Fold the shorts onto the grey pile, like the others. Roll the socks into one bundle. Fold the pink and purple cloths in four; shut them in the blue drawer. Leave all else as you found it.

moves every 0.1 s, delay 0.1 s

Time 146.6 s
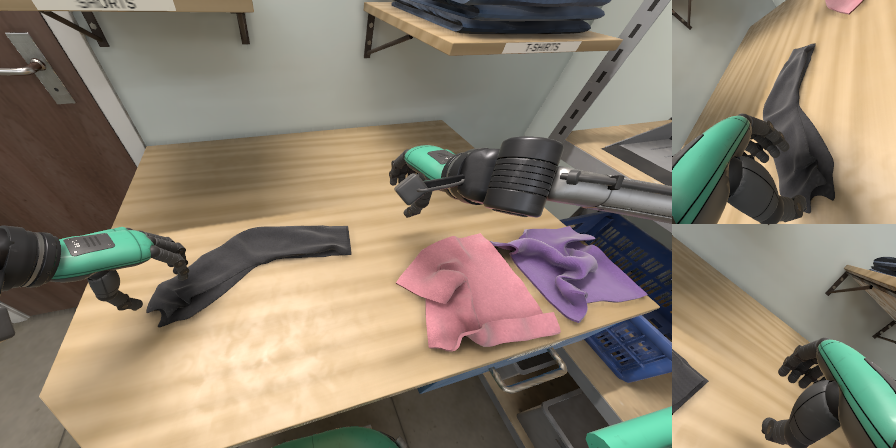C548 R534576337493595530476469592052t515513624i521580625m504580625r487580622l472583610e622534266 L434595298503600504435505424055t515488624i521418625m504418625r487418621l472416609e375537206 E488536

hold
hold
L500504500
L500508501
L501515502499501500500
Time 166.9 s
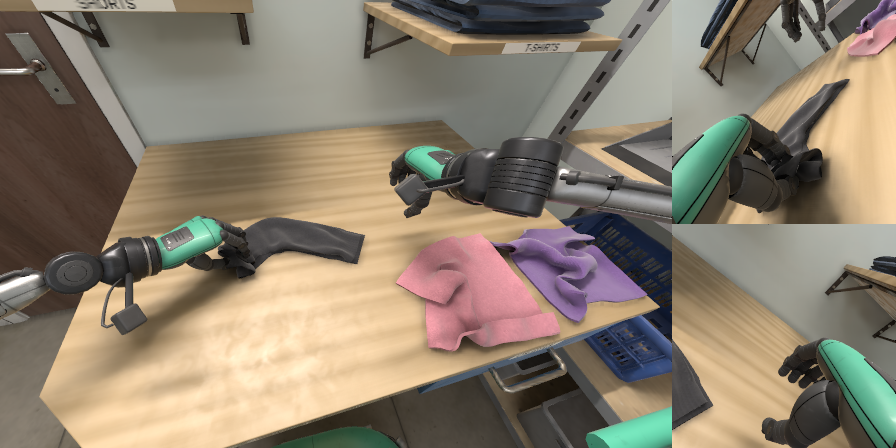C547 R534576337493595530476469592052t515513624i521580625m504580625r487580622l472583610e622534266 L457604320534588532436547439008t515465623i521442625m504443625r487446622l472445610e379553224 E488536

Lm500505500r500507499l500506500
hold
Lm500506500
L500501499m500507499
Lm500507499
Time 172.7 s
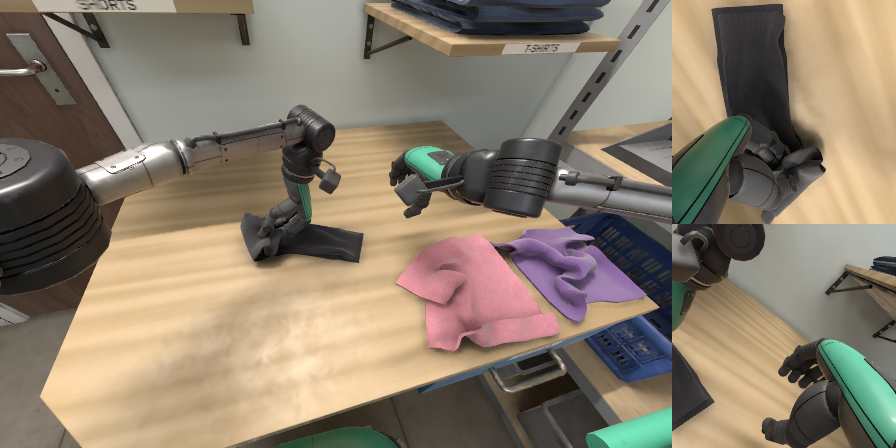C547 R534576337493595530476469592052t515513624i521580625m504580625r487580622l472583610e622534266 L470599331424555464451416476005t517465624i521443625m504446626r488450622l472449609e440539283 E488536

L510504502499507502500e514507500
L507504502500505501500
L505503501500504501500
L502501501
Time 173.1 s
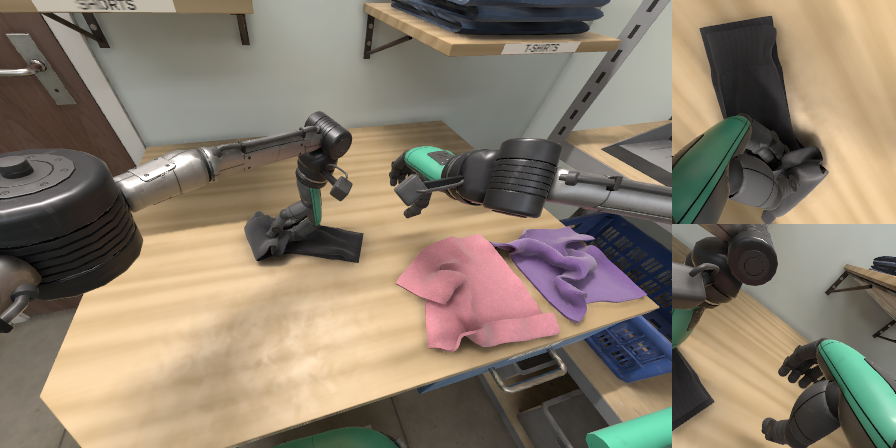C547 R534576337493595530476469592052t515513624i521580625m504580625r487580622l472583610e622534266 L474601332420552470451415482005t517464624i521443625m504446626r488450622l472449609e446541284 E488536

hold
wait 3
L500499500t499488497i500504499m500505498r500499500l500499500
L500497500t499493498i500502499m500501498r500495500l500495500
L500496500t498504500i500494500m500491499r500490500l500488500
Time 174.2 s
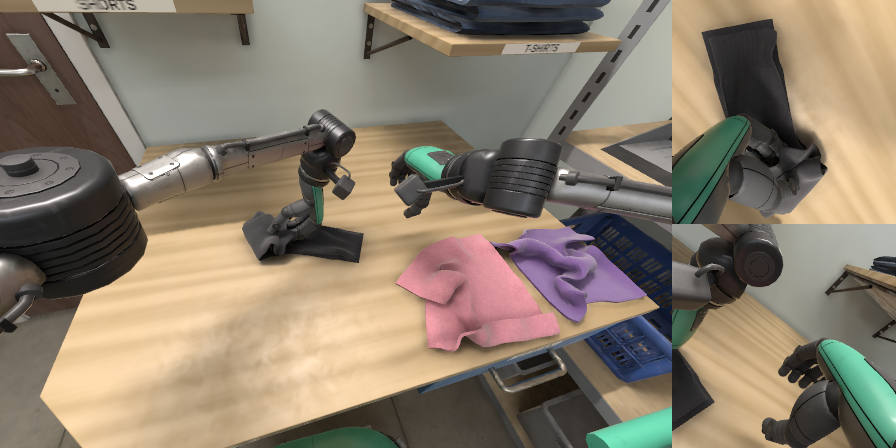C547 R534576337493595530476469592052t515513624i521580625m504580625r487580622l472583610e622534266 L475599333419552471451414483017t515469624i521437625m504437625r488440621l472437610e447541284 E488536

L510497504t500503500m500497500
L512496504r500498500
L512494504i500499500r500499500l500499500
L511490504
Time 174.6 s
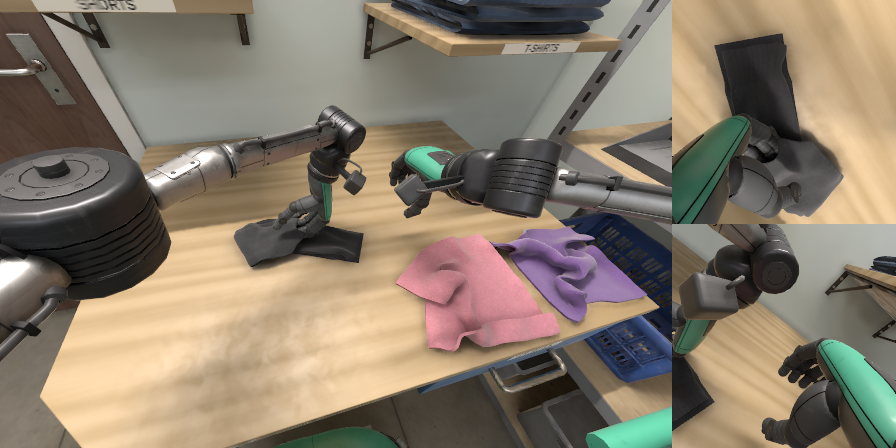C547 R534576337493595530476469592052t515513624i521580625m504580625r487580622l472583610e622534266 L480598335419552471451414483027t515474624i521433625m504432625r488432621l472431610e455540284 E488536

L509486503t500503500i500497500m500497500r500497500l500496500
L506482502i500497500r500496500
L504481501
L502486501r500499500
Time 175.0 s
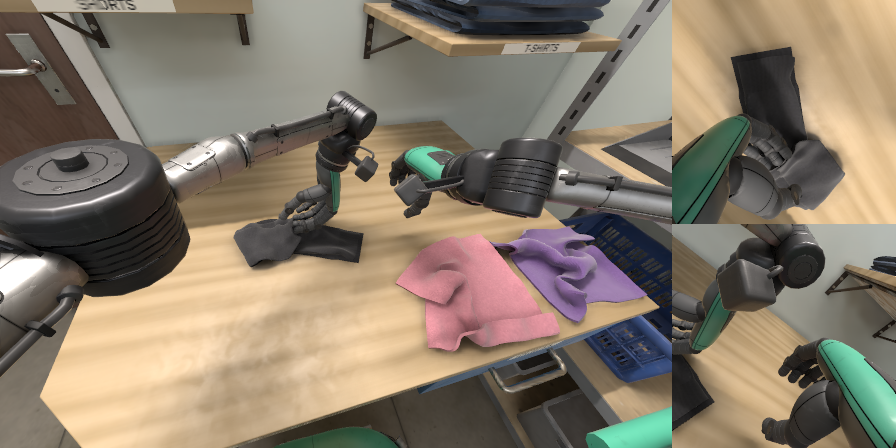C547 R534576337493595530476469592052t515513624i521580625m504580625r487580622l472583610e622534266 L482592336419552471451414483032t515476624i521430625m504430625r488429621l472427610e458538283 E488536

hold
hold
hold
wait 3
R499500499501497500500t500501500i500499500m500499500l500499500 L499500499500501499500
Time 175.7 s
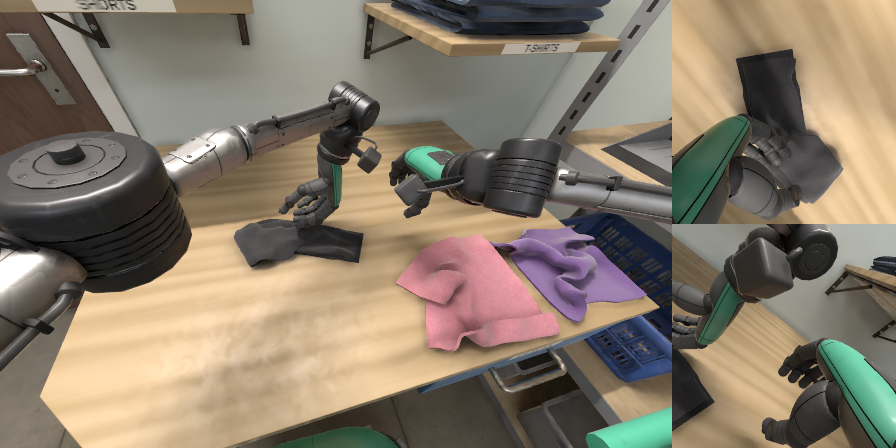C547 R534576337493595530476469592052t515513624i521580625m504580625r487580622l472583610e622534266 L483590336419552471451414483033t515477624i521429625m504430625r488429621l472427610e459537283 E488536

R497502498502494501500t500504500i500497500m500497500r500497500 L498499499501501497500
R495505496502490502500i500499500m500499500l500496500 L496499498502502495500
R492507495503486502500t500512499i500495500m500498500r500494500l500494500 L494499497502502493500
R491509495504483502500t500504500m500496500l500498500 L493500496502502491500
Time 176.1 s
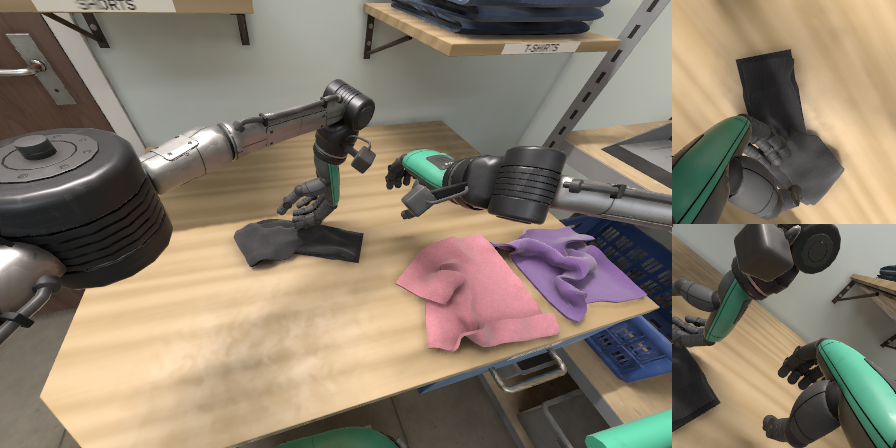C547 R532577336488594531468467589046t515517624i521578625m504578625r487578622l472580610e623534264 L482590336421556474447417482033t515477624i521429625m504430625r488429621l472427610e454537284 E488536

R490511495504482503500t500504500i500495500m500495500r500494500l500497500 L492500495502502490500
R489513495504481503500t500502500i500495500m500495500r500495500l500497500 L493500496503503490500e468499499
R488514495504481503500t500503500i500495500m500495500r500494500l500494500 L493501496503503491500e470499497
R488516496504482503500t500503500i500496500m500495500r500495500l500497500 L493501495502502491500
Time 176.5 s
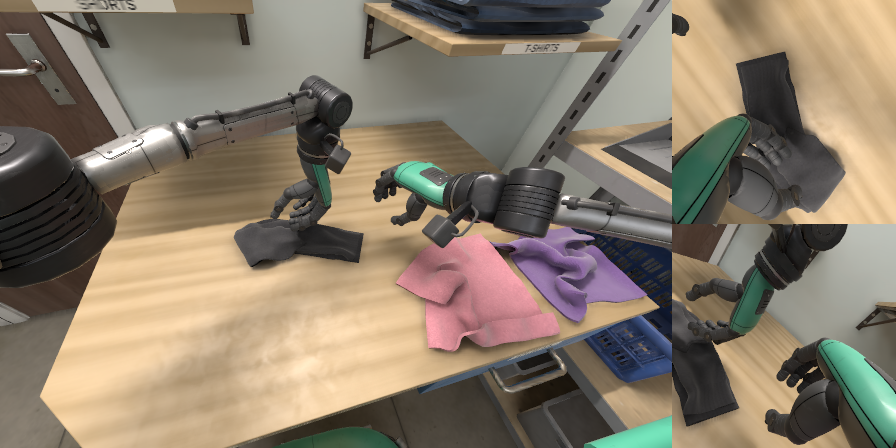C547 R527582334477592532447461576034t515523624i521572625m504573625r487571622l472575610e625535260 L479590334429567479436426482033t515477624i521429625m504430625r488429621l472427610e441537284 E488536

R487517496503482503500t500503500i500496500m500495500r500494500l500494500 L493502495502502491500
R486518497503481503500t500503500i500496500m500495500r500495500 L494502496502503490500
R485519497504481503500t500506500i500496500m500495500r500494500l501495500 L494503496502503490500
R483520497503482503500t500504500i500495500m500495500l501494500 L494505495502502491500
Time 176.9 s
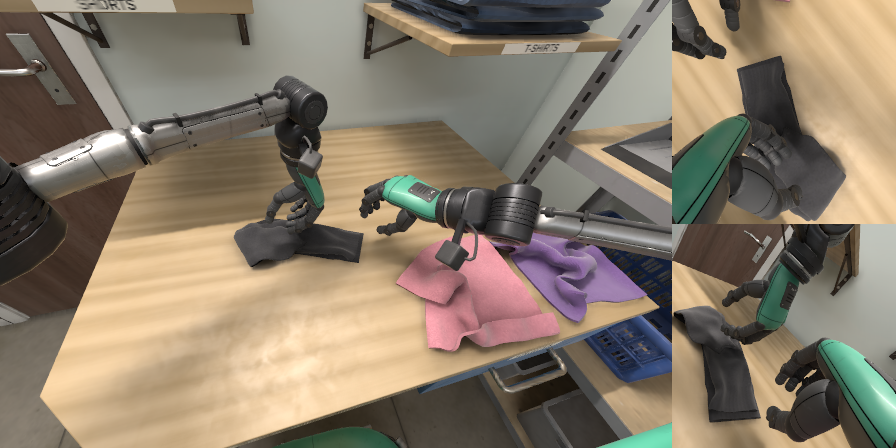C547 R521589333465589528432455558025t515526624i521566625m504566625r487564622l472569610e624537261 L477592333437576484426435482033t515477624i521429625m504430625r488429621l472427610e430538282 E488536

R481521497502484502500t500504500i500495500m500495500r500496500l500494500e489492526 L494507494502502492500
R482518498501487502500t500503500i500495500m500495500l500494499e485479531 L495507495501502493500
R490514500502491501500t499504500i500495500m500495500e484471529 L496506497501501495500
R495513500501493500500t499504500m500497500l500498500e486476521 L498505498501501496500
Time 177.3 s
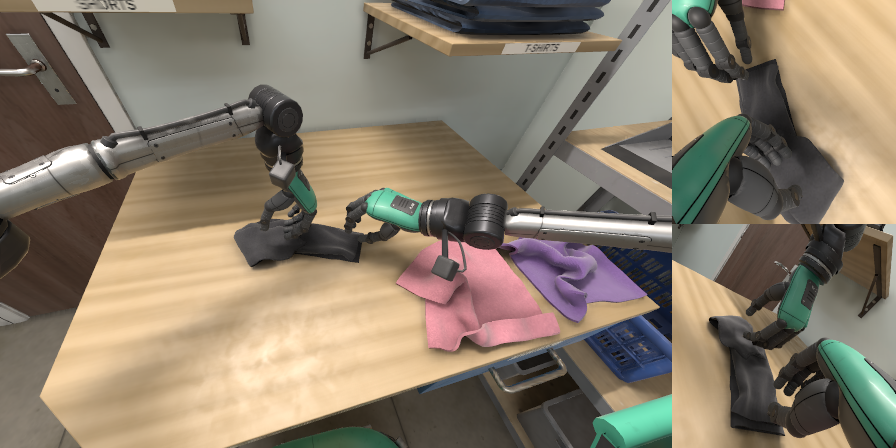C547 R514597331457587522423451541014t516531624i521560625m504560625r487559622l472562609e620534271 L475595331445583488419444483033t515477624i521429625m504430625r488429621l472427610e422541279 E488536

R495512500500494500500t500503500i500499500m500499500e487486518 L498505498501501496500
R493512498500493500500t501506498i500496499m500498499r500499500l500499500e488493516 L499503498501501496500
R495514498500493501500t500502500i500499500m500499500e488497515 L498504498500500497500
R497514499500495501500t500504499i500498499 L499504499500500498500
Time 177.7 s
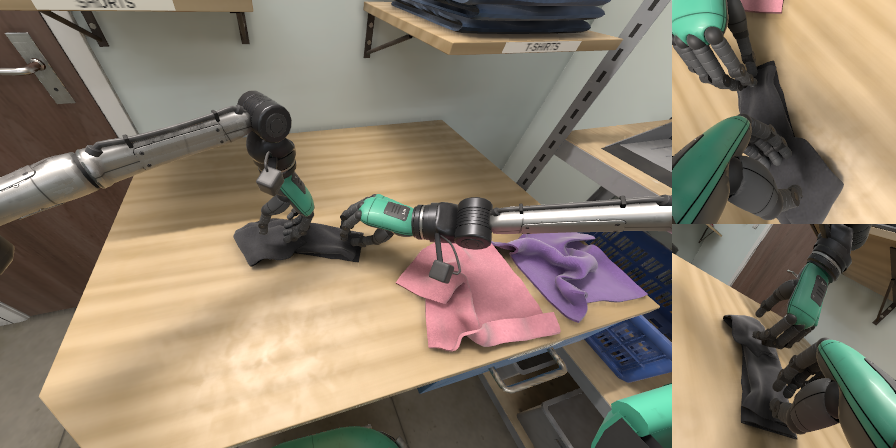C548 R512601331454587520420450533005t515537623i521556625m504557625r487558622l472560609e614526279 L475596330450586490416449483033t515477624i521429625m504430625r488429621l472427610e418543277 E488536

R500512499500497500500t501508498i500496499m500498500 L500503500
R500509500t500498500i500501500m500501500r500499500l500499500 L500502500
R500506500t500499500i500499500m500499499r500494500l500494500e501507500 L500501499
Rt499493503i500502501m500501500r500500499l500500501e503507498
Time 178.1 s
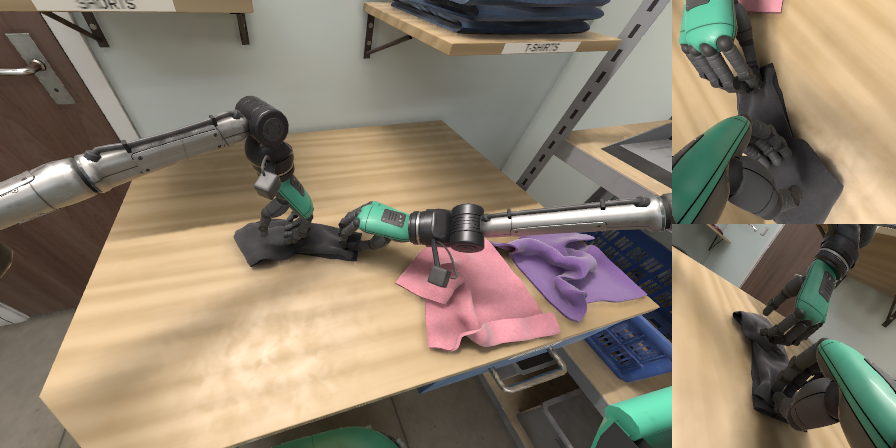C547 R511605331453587518419450530000t516543621i521556625m504557625r487556622l472558609e612528282 L475598330451586490415450483033t515477624i521429625m504430625r488429621l472427610e417544277 E488536

Rr500498499l500499500
Rt500497501i500498499m500499500r500497500l500497500
Rt501501499i499495498m500497499 L500500501500500499500
Rt500499501i500496499m500497500r500496500
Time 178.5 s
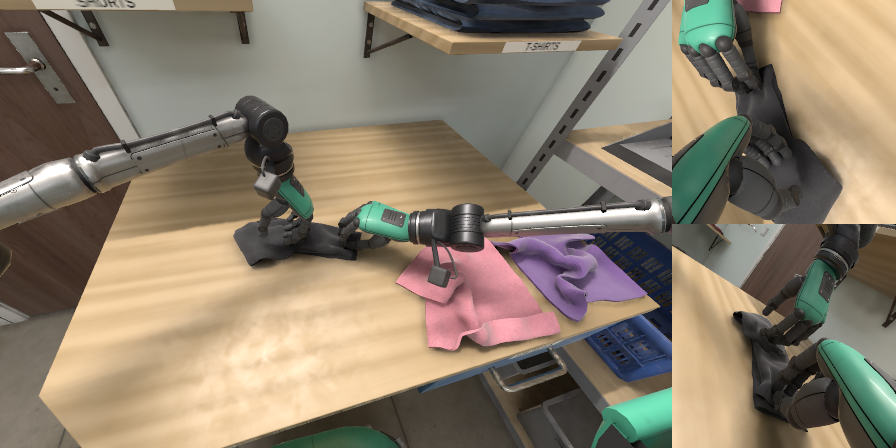C548 R511605331453587518419450530000t515545621i521556625m504556625r487553622l472555609e612528281 L475598330451586490415450483033t515477624i521429625m504430625r488429621l472427610e417544277 E488536

hold
Rt500497501i500498499
Rt500496502l500498500 L499501500
Rt500495502i500498500r500499500 L499503500
Rt500494502i500498500 L500506500
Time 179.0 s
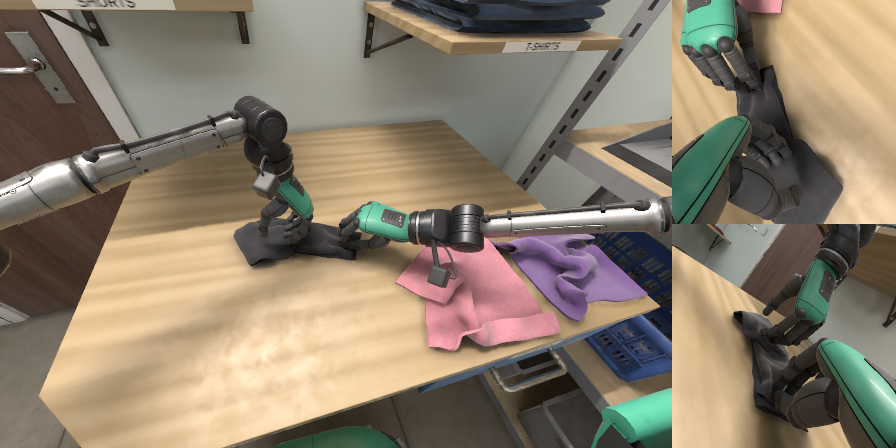C548 R511605331453586518419450530000t515545622i521556625m504554625r487550622l472552609e612528281 L475598330451587490415450483033t515477624i521429625m504430625r488429621l472427610e417544276 E488536

Ri500498500 L500507500
L499506500
Rt500494502 L497504500
L493503499500499500500
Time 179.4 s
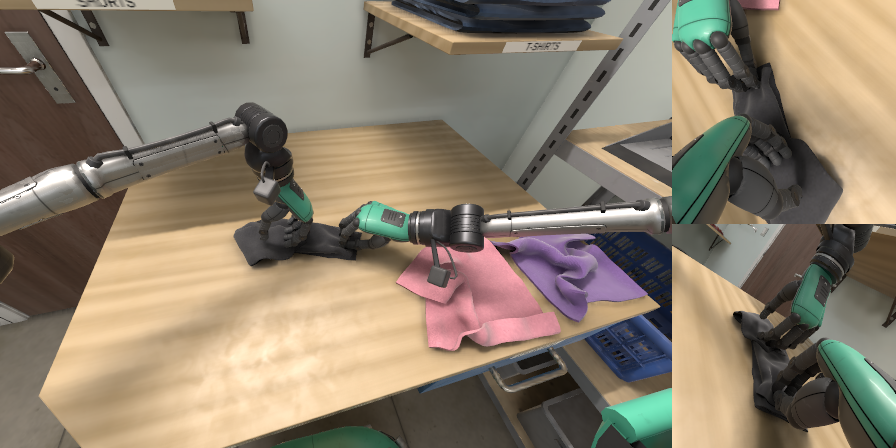C548 R511605331453586518419450530000t515545622i521556626m504554625r487550622l472552609e612528281 L474600330451587490415450483033t515477624i521429625m504430625r488429621l472427610e417545276 E488536

Rt500493502 L490502498500498500500
Ri500499500 L488501497500498500500e491497495
Rt500493503 L488500497500497500500
L488500498500496501500m500499501
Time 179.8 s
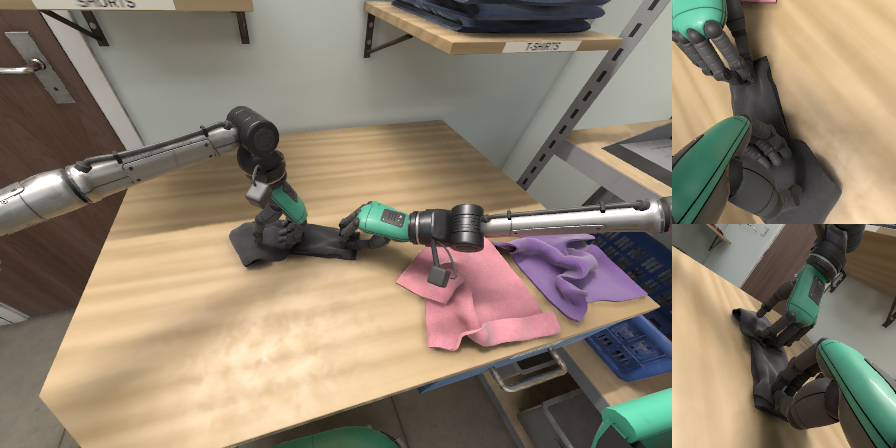C547 R511605331453586518419450530000t515545621i521556626m504554625r487550622l472552609e612528282 L471601329452587489415451481032t515477624i521429625m504430625r488429621l472427610e414545275 E488536

L489501497500496500500
L488500498500496500500
L488501498500495500500
L488501498499495501500
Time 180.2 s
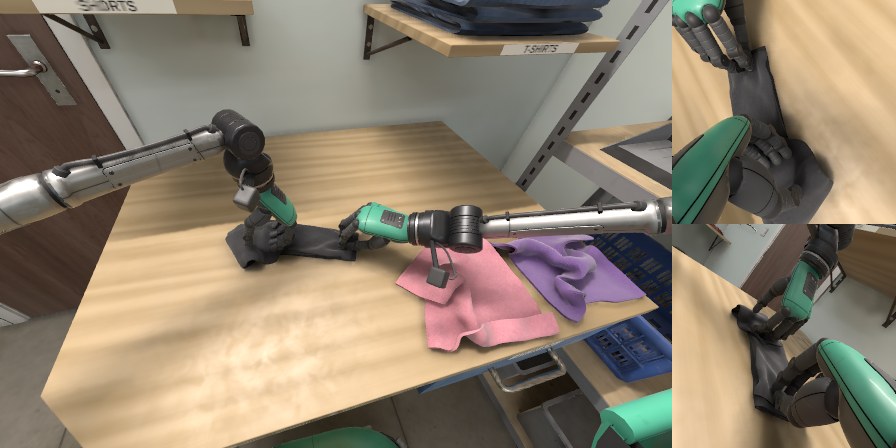C547 R511606331453586518419450530000t515545622i521556626m504554625r487550622l472552609e612529282 L466602328452587486417451476033t515477624i521429625m504429626r488429621l472427610e409545272 E488536

Rr500499500 L490501498499496500500i500499501
L491500499500497500500
Rl501499500 L494501499
hold
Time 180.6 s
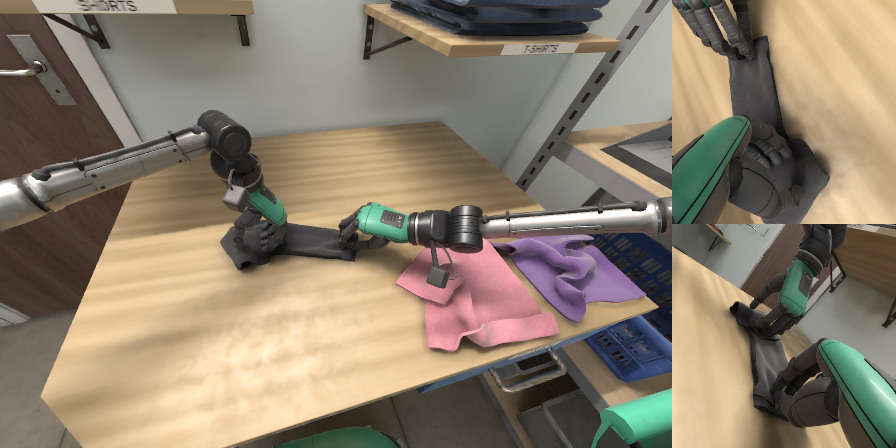C547 R511606331453586518419450530000t515545622i521556626m504554625r487549622l472552609e612529282 L463602327453587484418451472034t515477624i521428626m504429626r488429621l472427610e407545271 E488536

L499501500
Li500501499m500500499
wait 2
L498500500499499500500
L497500499499498500500
L494500498500496500500m500500501
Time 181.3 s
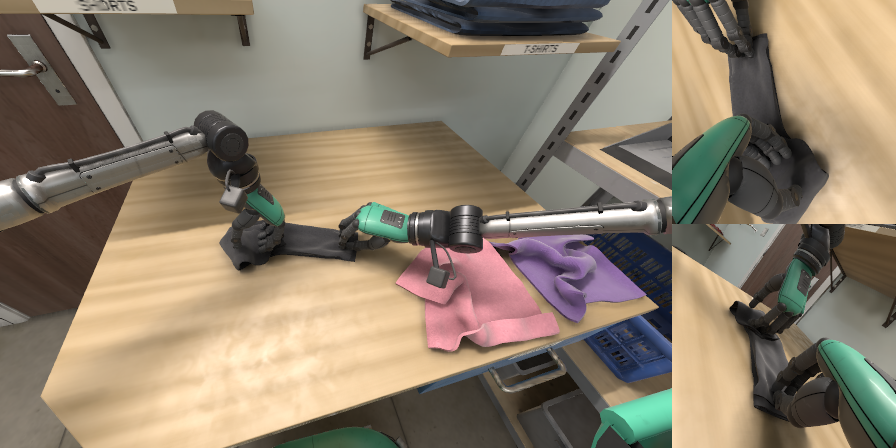C547 R511606331453586518419450530000t515545622i521556626m504554625r487549622l473551609e612529282 L462602327453587483418450471033t515477624i521429625m504429625r488429621l472427610e406545270 E488536

L491501496500495501500
L490501496500494501500
L490501495500493500500
L490500495500492500500
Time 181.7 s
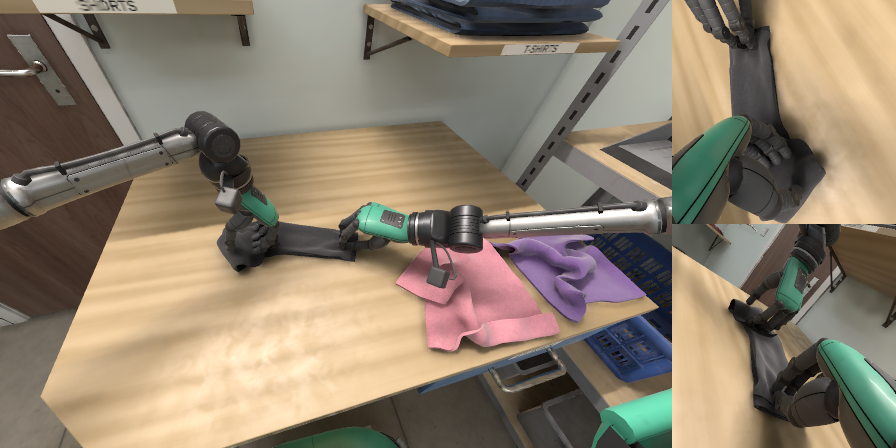C547 R511606331453586518419450530000t515545622i521556626m504554625r487549622l473551609e612529282 L459602325454587481420450466033t515477624i521429625m504429625r488429621l472427610e404545269 E488536

L489500494499492500500
L490501494499492500500m500501500
L491501494500492500500
L494500496500493500500
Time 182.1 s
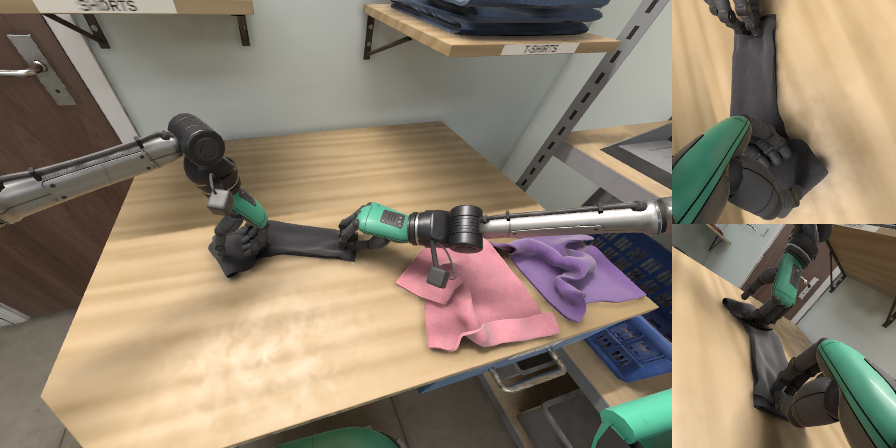C547 R511606331453586518419450530000t515545622i521556626m504554625r487549622l473551609e612529282 L455602322457587475425450456033t515477624i521429625m504429625r488429621l472427610e399546265 E488536

L495500497
L498501499500498500500
L499501500
hold
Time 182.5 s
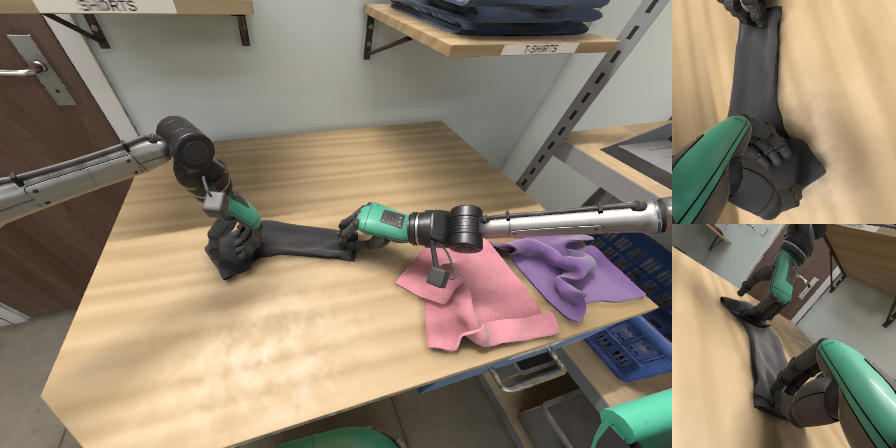C547 R511606331453586518419450530000t515545622i521556626m504554625r487549622l473551609e612529282 L453602321459587473427451452033t515477624i521429625m504430625r488429621l472427610e398546263 E488536

Li500499501m500499500
hold
L500498500t500501500m500498500r500499500l500499500
L500494501500500499500i500499500e498495500
L501489501502499497500t500503500i500497500m500496500r500498500l500497500e495494497
L501484501504498494500e491495492
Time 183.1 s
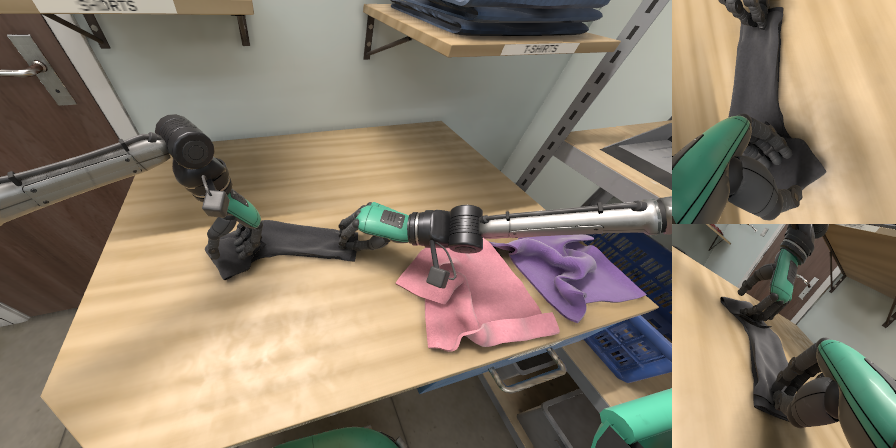C547 R511605331453586518419450530000t515545622i521556626m504554625r487549622l473551609e612529282 L453601321459587473427451452034t515478624i521429626m504428625r488428621l472426610e398545263 E488536

L499481501507498490500t500503500i500497499r500497500l500497500e485497485
L497483499509498486500
L496486498510498484500t500503500i500498500m500498500r500497500l500497500
L495487497511498484500
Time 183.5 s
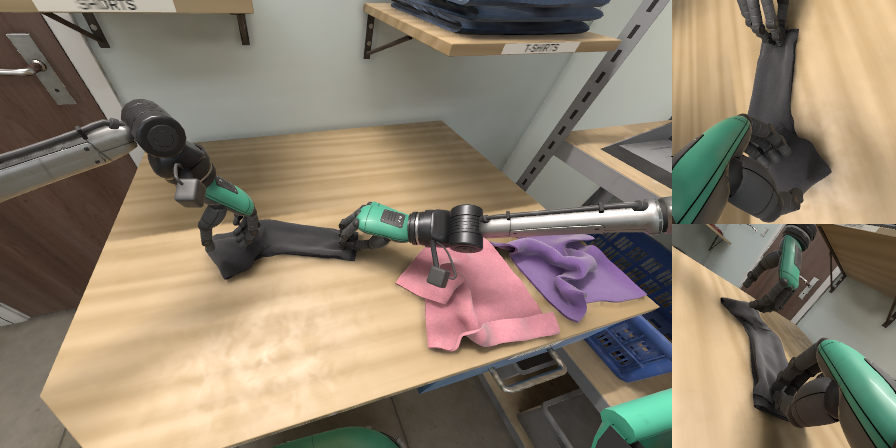C547 R511605331453586518419450530000t515545622i521556626m504554625r487549622l473551609e612528282 L454593321474595482422468445041t515481624i521425625m504425625r488425621l472423610e390544255 E488536

L494490497511497484500t500503500i500497500m500497500r500497500l500497500
L494493496511497484500
L494497496511498484500t501502500r500498500
L494499496511499484500m500499500
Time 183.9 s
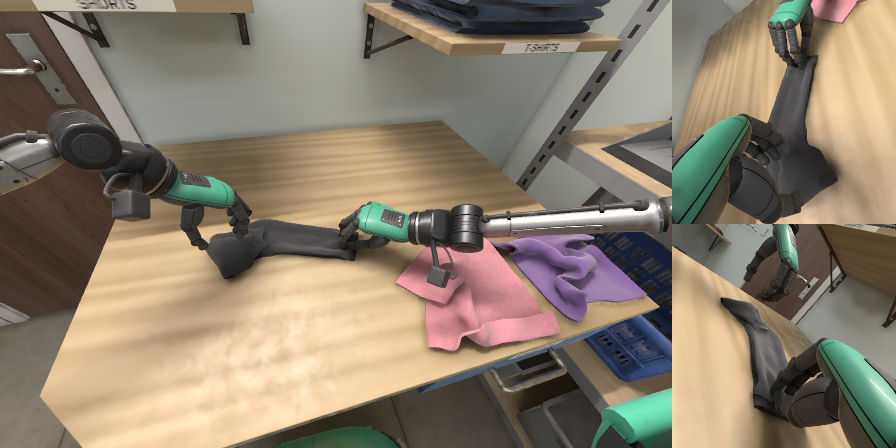C547 R511605331453586518419450530000t515545622i521556626m504554625r487549622l473551609e612528282 L452590321493600495420492440046t514483624i521422625m504422625r488422621l472420610e384546245 E488536

L493500495511498484500t500501500i500499500l501499500
L492501494512498484500t500501500
L491502493512498484500t500501500r500499500
L492503493511499485500
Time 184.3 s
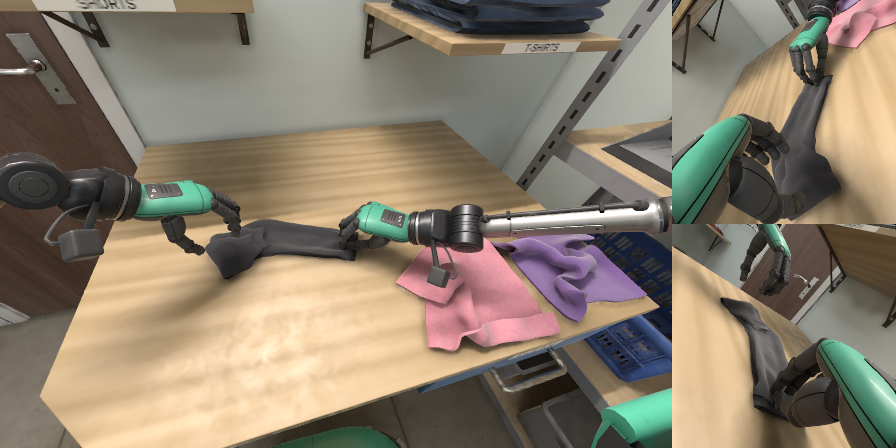C547 R511605331453586518419450530000t515545622i521556626m504554625r487549622l473551609e612528282 L451589319515598512423519439048t515485624i521421625m504421625r488421621l473419610e379547230 E488536

L493502495509499487500
L495502497507499491500
L497502498504499495500
hold
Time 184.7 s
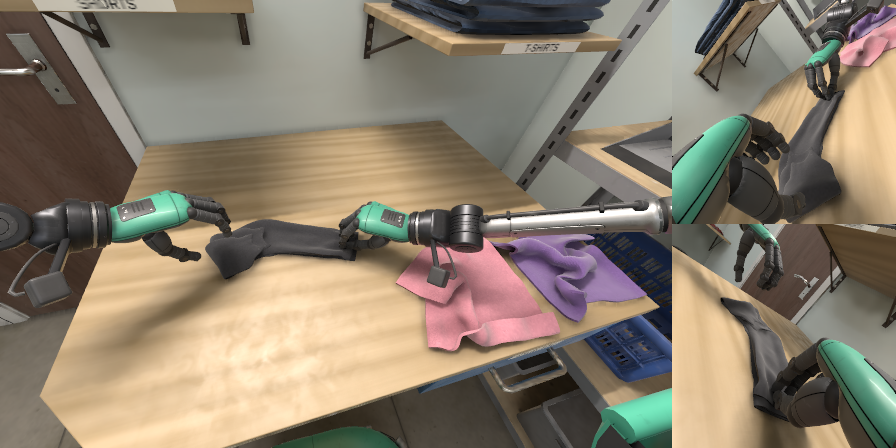C547 R511605331453586518419450530000t515545622i521556626m504554625r487549622l473551609e612528282 L449590317531592526429540442049t515485624i521421625m504421625r487420621l473418610e377548220 E488536

L500500500
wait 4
L500501501
hold
hold
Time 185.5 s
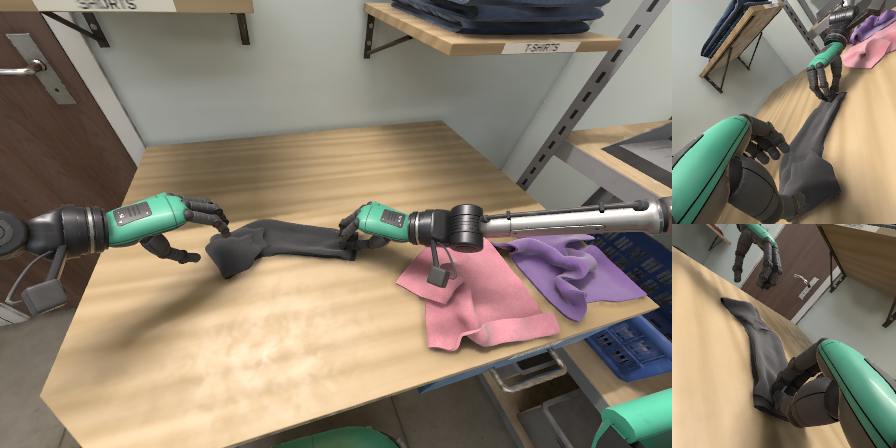C547 R511605331453586518419450530000t515545622i521556626m504554625r487549622l473551609e612528282 L448590317532591527430542442049t515485624i521421625m504421625r487420621l473418610e377548219 E488536

hold
L501503502501500498500
L502508505502500497500
L503514508504499495500
L503517510506498493500
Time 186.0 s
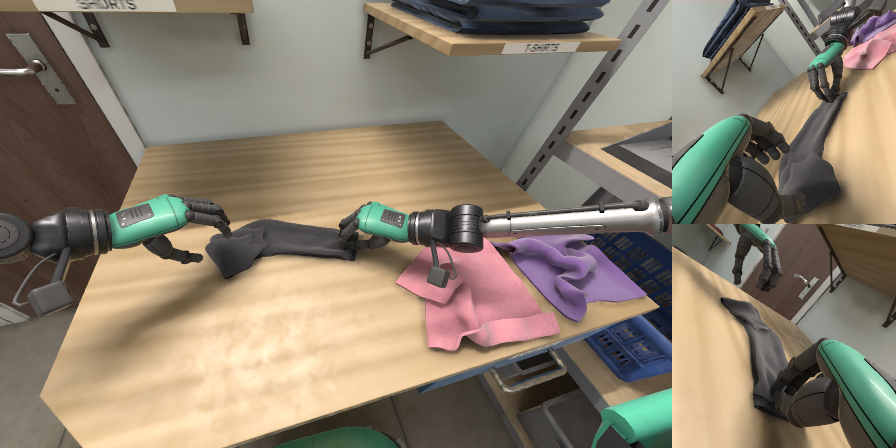C547 R511605331453586518419450530000t515545622i521556626m504554625r487549622l473551609e612528282 L449592318534590528431544443049t515485624i521421625m504421625r487420621l473418610e377549219 E488536

L501518507505498494500e504514501
L500517503503499497500e503509501
L499514501
L501512500
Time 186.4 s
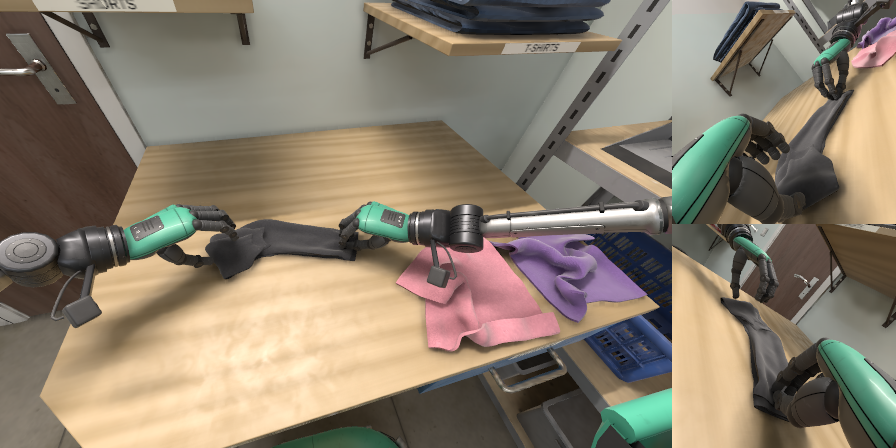C547 R511605331453586518419450530000t515545622i521556626m504554625r487549622l473551609e612528282 L450598321540585534435553445049t515485624i521421625m504421625r487420621l473418610e378554219 E488536

L500508500
L500505501
hold
hold
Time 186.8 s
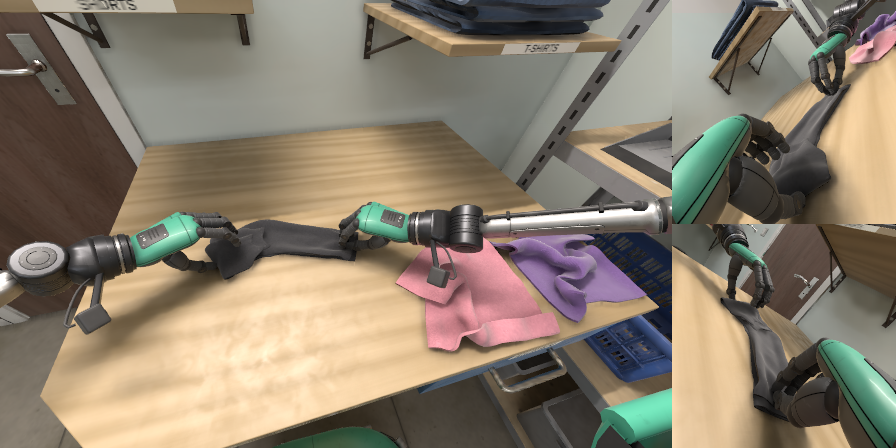C547 R511605331453586518419450530000t515545622i521556626m504554625r487549622l473551609e612529282 L450602321540585535435553445048t516484624i521421625m504421625r487420621l473418610e379556220 E488536

Lt499502500
L500501500
hold
Lt500499500i500501500r500505500l500504500
Lt500494500i500503500m500502500r500506500l500506500
Lt500489499i500506500m500503500
L501501501t501484497i500508499m500505499r500503500l500503500
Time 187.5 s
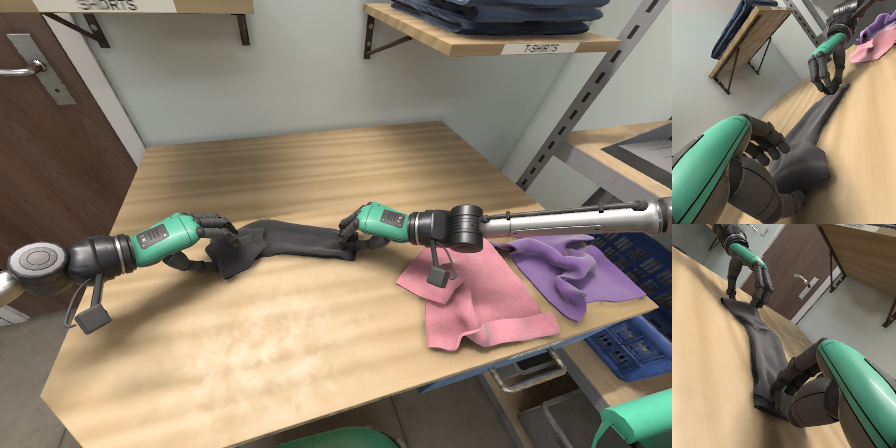C547 R511605331453586518419450530000t515545622i521556626m504554625r487549622l473551609e612529282 L450602321540585534435553445046t515483624i521422625m504422625r487424621l473422610e379556220 E488536

L500501501t501488498i500507499m500505499r500504500l500504500
L500502500t499504501i500501500m500501500r500501500l500500499
Lt499506502i500502501m500503501r500503500l500503500
L500501500m500503501
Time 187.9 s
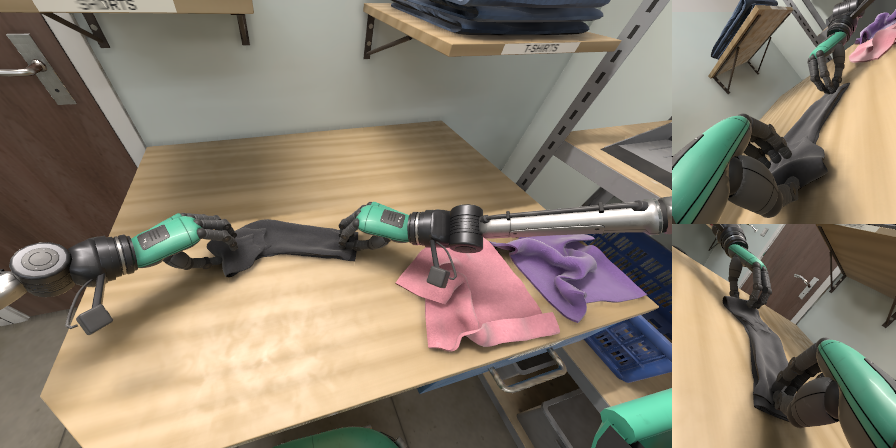C547 R511605331453586518419450530000t515545622i521556626m504554625r487549622l473551609e612528282 L450603321540585534435553445030t516472623i521429625m504426625r488428621l473426609e379556220 E488536

L500501501t500499500i500504500m500504500r500504500l500505500
L500502501t500498500i500503500m500505500r500504500
L501502500t500497500i500505500m500505500r500504500l500505500
L500502500m500505500r500504500
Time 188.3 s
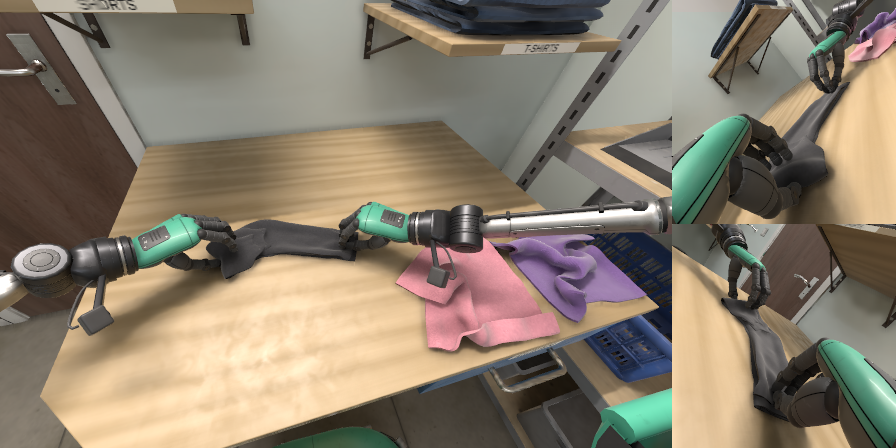C547 R511605331453586518419450530000t515545622i521556626m504554625r487549622l473551609e612528282 L450603321540585535435553445027t515474624i521433625m504431625r488432621l473430609e379557220 E488536

L500502500t500497501i500505500m500505500r500504500l500505500
L500502500m500505500r500504500
Lt500497500m500503500
Lt500497499i500503499r500505500l500505500
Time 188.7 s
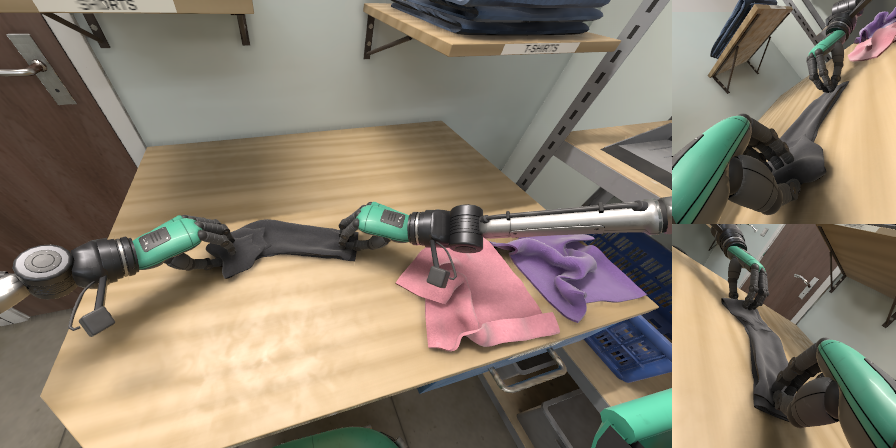C547 R511605331453586518419450530000t515545622i521556626m504554625r487549622l473551609e612529282 L450604321540585535435553445017t515470624i521438625m504437625r488437621l473436609e379557220 E488536

Lt501490497i500506498m500503499r500506500l500506500
L500501501t501485495i500509497m500505498
Lt501486495
Lr500502500l500501500
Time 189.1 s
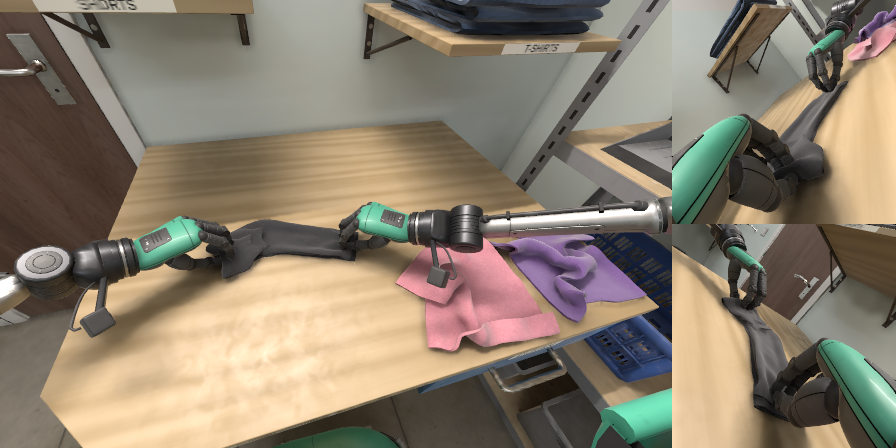C547 R511605331453586518419450530000t515545622i521556626m504554625r487549622l473551609e612528282 L450604321540585534435553445006t516463623i521442624m504441625r488443621l472442609e379557220 E488536

Lt501490497i499507498l500501500
hold
Lt501490497m500503499r500501500l500501500
Lt501489496i500508498m500504499r500502500l500501500
Ll500501500
Ll500501500
Lt501488496i499508497m500504499l500501500
Lr500501500l500501500
Li499509497r500502500
Lm501504498l500501500
hold
L501499501499500501500t501487495
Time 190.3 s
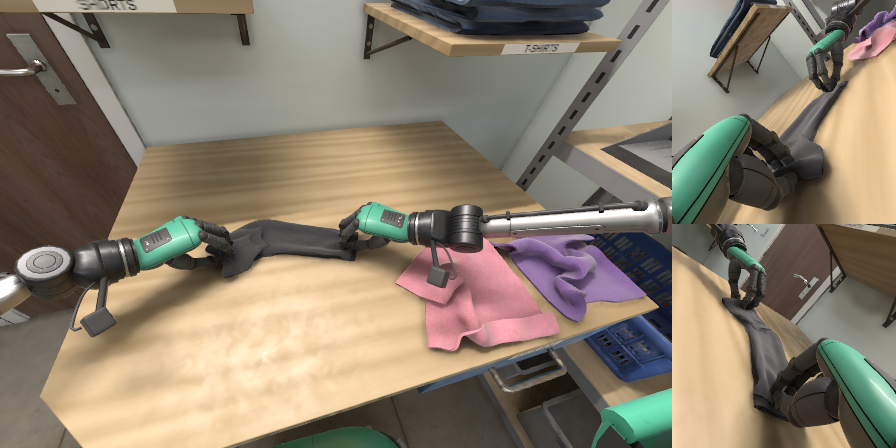C547 R511605331453586518419450530000t515545622i521556626m504554625r487549622l473551609e612529282 L450604321540585535435553445005t516462623i521443625m504442625r487447622l472445609e379557220 E488536

L501497501497501503500
L502494501494501507500m500504499
L503492502491501510500
L504490503490501512500
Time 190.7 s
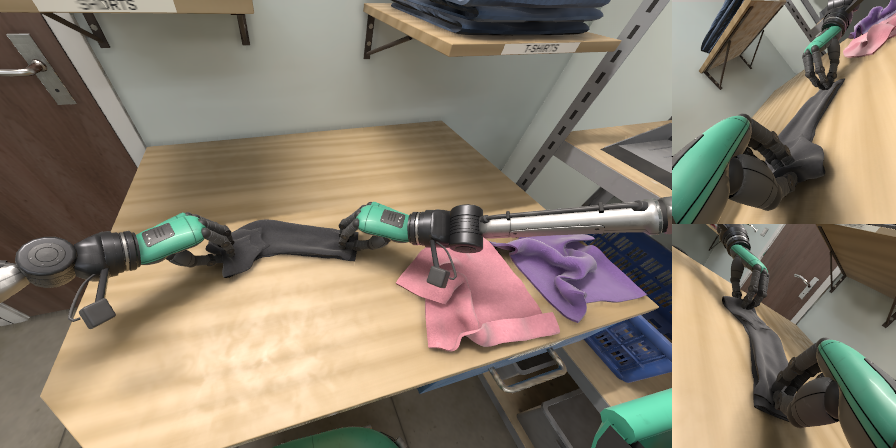C547 R511605331453586518419450530000t515545622i521556626m504554625r487549622l473551609e612529282 L450603321535589529432546443005t516462623i521443625m504442625r487447622l472446609e379555222 E488536

L504491503490501513500
L504491504490501513500i499509497m500504498l500501500
L504492504489502513500
L505492505489502514500e507491528
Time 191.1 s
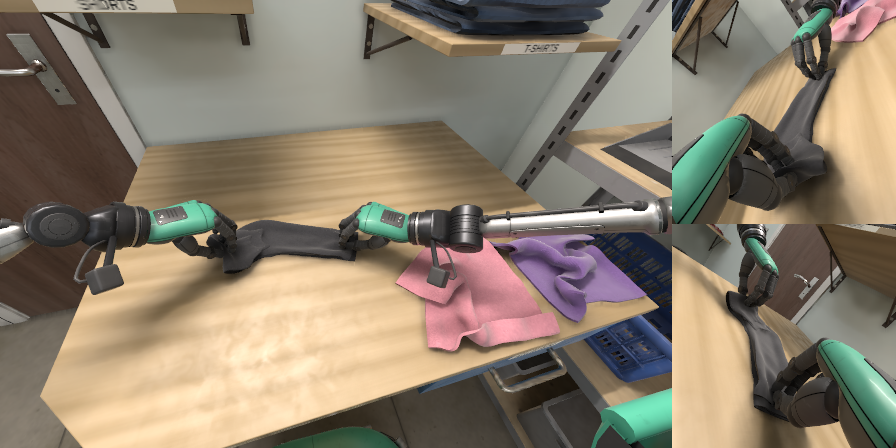C547 R511605331453586518419450530000t515545622i521556626m504554625r487549622l473551609e612529282 L451599322517598513424522439004t515462623i520443625m504443625r487447622l472446609e380549232 E488536

L507493505490502514500i500509497e509490529
L508493506491502514500r500501500
L508494506490502513500
L508495506490502513500
